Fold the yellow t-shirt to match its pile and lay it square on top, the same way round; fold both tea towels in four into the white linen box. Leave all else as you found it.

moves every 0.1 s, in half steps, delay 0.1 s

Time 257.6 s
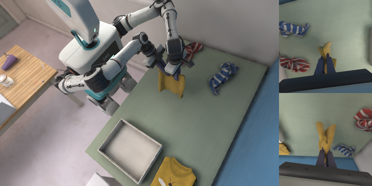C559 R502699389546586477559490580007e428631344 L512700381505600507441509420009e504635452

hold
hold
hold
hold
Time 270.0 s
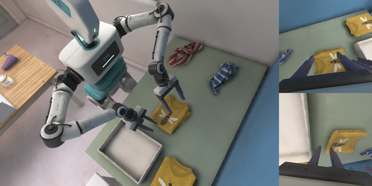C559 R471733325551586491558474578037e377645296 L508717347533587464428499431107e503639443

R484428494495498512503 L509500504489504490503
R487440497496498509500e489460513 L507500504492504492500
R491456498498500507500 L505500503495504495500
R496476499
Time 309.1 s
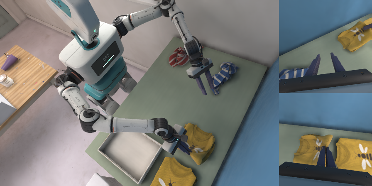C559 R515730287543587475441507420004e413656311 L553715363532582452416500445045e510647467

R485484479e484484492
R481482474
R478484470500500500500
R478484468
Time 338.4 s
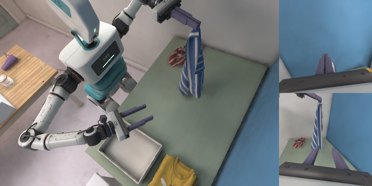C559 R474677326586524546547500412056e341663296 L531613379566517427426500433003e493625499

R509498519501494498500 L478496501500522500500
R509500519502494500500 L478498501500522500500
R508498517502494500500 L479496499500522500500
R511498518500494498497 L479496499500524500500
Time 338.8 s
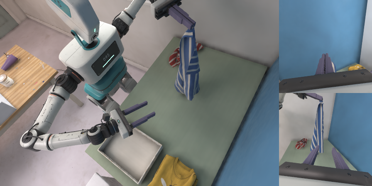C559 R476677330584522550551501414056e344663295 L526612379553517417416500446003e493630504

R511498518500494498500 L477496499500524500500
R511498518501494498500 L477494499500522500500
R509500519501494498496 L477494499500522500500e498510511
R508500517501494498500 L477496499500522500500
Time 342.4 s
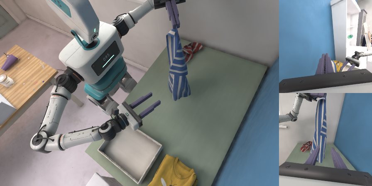C559 R482676341577518561562500421049e355665293 L512610379509517402400500491003e504649500

hold
hold
hold
hold
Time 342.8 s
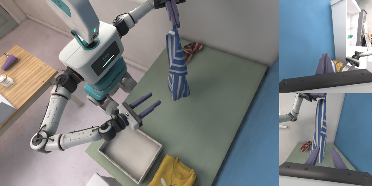C559 R482676341577518561562500421049e355665293 L512610379509517402400500491003e504649500

hold
hold
hold
hold
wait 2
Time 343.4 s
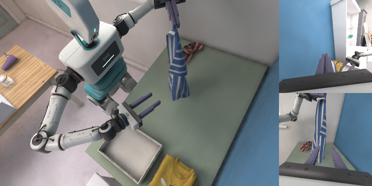C559 R482676341577518561562500421049e355665293 L512610379509517402400500491003e504649500

hold
hold
hold
hold
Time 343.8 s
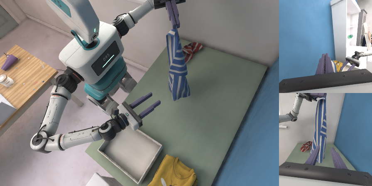C559 R482676341577518561562500421049e355665293 L512610379509517402400500491003e504649500

hold
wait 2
R498502500500504502500 L500506500
R496506501499510502500 L500514498
R492508502497514505500 L499522496
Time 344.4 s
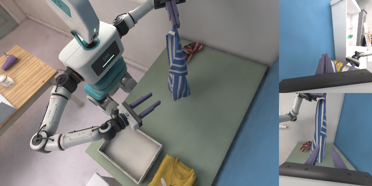C559 R482676341579518559560500420049e353664293 L512611378509517402400500491003e503650500

R490508500498518507500 L501528494
R490508500498520507500 L500528492
R492508502497520505497 L500528492
R492508500495520505500 L500528490
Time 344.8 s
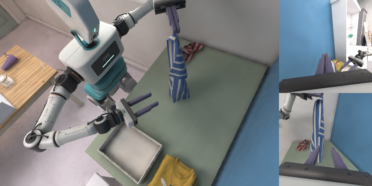C559 R480678341585523547548501412049e348658294 L512616377509517402400500491003e503653502

R492508502496518507500 L501526487
R495508503498518507500 L499522488
R494508501499518506500 L499520488
R495502497499514504500e511420528 L500516490
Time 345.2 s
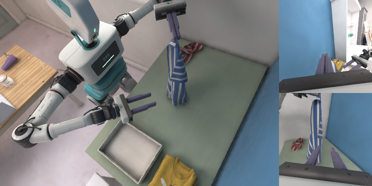C559 R478680342590528534535500406046e349638299 L512622374509517402400500491003e504655501

R499502494497512503500e506464515 L498510492
R499506496499510504500e503488505 L498508492
R498506499499508504500e503492503 L500508492
R498504500499508504497e503492503 L500508492502500500500
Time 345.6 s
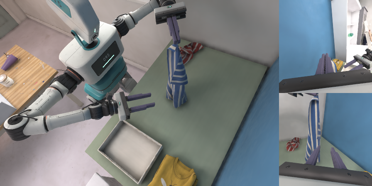C559 R478681341592530526527500404046e349633301 L512624372509517402400500491003e504655501

R498506500499510504500 L499512488
R496508501499512504500e508484506 L500516484502500500500
R496508501499514506500e510480508 L499516480502500501500
R498506500499514506500e515474511 L498516476502500501500
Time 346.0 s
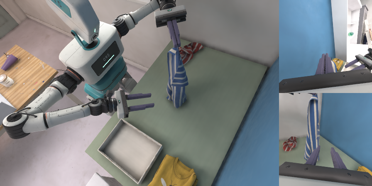C559 R477682341593534518519500402043e351630303 L512627369509519402400500491003e505655498

R498506500499514506500 L498516474502500500500
R498508499499516506500e519474512 L497516472504500499500
R498506499499514506500e519480510 L497514470
R498506499501514506500 L496512468502500501500
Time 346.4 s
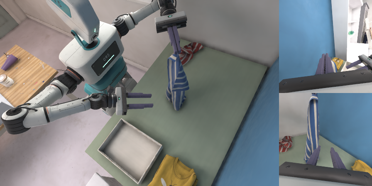C559 R477684341592538507507500400043e355624305 L511631363509521403400500491003e507654493

R498504500501514506500e521480511 L498514466502500501500
R498506500499514506497 L498512466502500500500
R498506500499514506500e525484510 L495510464502500500500e505488470
R498504500499514506500 L497510462502500500500
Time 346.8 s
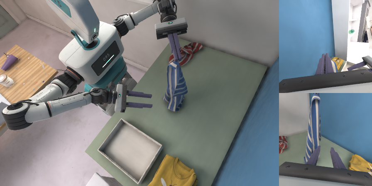C559 R476685341591542497497501400043e360620308 L510634356509523403400500491003e509652487

R500506500499514506500e528486512 L496508460502500500500
R500504500499514504500 L496508460504500501500
R500504500499512504500e522492507 L496504466
R500500500499508502500 L496502476
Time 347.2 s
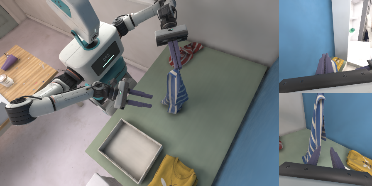C559 R476686341588546487486500401040e366617310 L510636347508526404400499491003e510651478

R500500500500504502500 L497502488
hold
hold
hold
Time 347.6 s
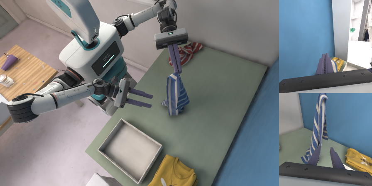C559 R476686341587547485483500401040e367616311 L509636344509525404400500491003e510651477

hold
hold
hold
hold
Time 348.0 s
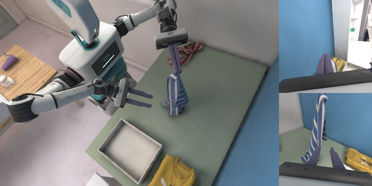C559 R476686341587547485483500401040e367616311 L509636344509525404400500491003e510651477

hold
hold
hold
hold
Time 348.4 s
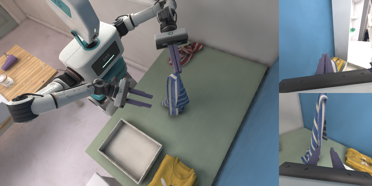C559 R476686341587547485483500401040e367616311 L509636344509525404400500491003e510651477

hold
hold
hold
hold
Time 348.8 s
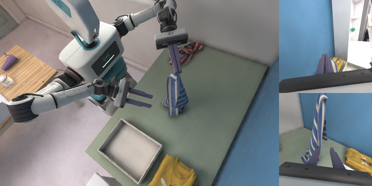C559 R476686341587547485483500401040e367616311 L509636344509525404400500491003e510651477

hold
hold
hold
hold
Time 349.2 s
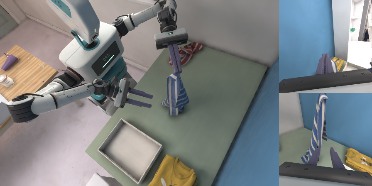C559 R476686341587547485483500401040e367616311 L509636344509525404400500491003e510651477

R501502494500494498500e487522480
R503504485500488498497e471544466
R506508476501482496500e458558461
R512508474501476494500e452566462
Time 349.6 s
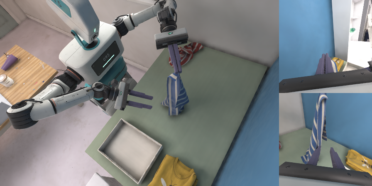C559 R477687338589546492491500400040e361624305 L509636344509525404400500491003e510651477

R517508475501474494500e458562469
R517508477501474494500e470552476
R520508479501474494500e482540484
R522508480501474494500e495526489
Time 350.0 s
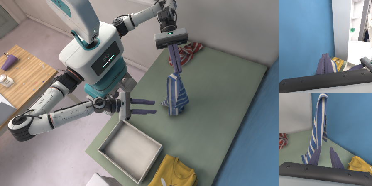C559 R481689333590541511512500401037e354635299 L509636344509525404400500491003e510651477

R524508482501476494500e509512494
R527508485501478496497e521506495
R535510493501480496500
R543508500501482496500
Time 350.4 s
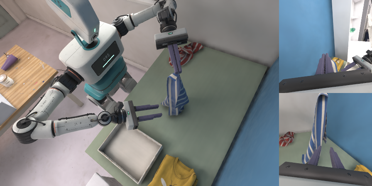C559 R487691330589538527529500404037e359638298 L509636344509525404400500491003e510650477

R548508503501484496500
R549508509501484496500
R542510511501486496500
R535508510501490498500
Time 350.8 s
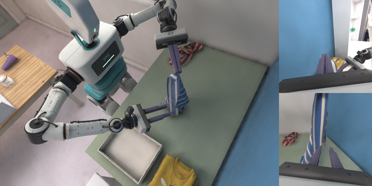C559 R498693332586535538541500409034e371639297 L509636344509525404400500491003e510650477

R533508510
R531510511
R527510510
R527510510
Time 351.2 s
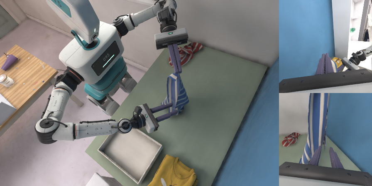C559 R505695334585535540543500410034e379641298 L509636344509525404400500491003e510650477

R526512512
R522510513
R515508511
R510506508
